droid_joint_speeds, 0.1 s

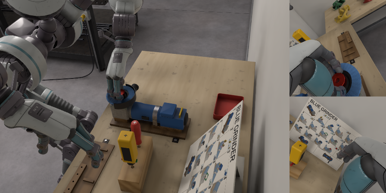R joints 35 91 40 101 91 -91 11, 587 -620 313, 0 0 -100, 100 0 0, 119, tips 21 -14 152, 34 129 154, 9 130 155. L joints 169 17 -117 114 135 -29 -14, 547 -195 152, -1 0 -100, -7 100 0, 31, tips 22 -34 152, 34 -85 154, 9 -86 154. Torso joints 275. Base. Camera 909 -952 817, -25 72 -65, 96 25 -9

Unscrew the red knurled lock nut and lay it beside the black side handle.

[0.00, -0.02, 0.00, 0.00, -0.01, -0.01, -0.01, 0.00, 0.000, 0.000, 0.000, 0.000, 0.000, 0.000, 0.000, 0.000, 0.000, 0.03, 0.00, 0.10, 0.18, -1.32, -0.08, 1.99, 0.86, 0.000, 0.000, 0.000, 0.000, 0.000, 0.000, 0.000, 0.000, 0.000, 0.004, 0.000, 0.000, 0.00]
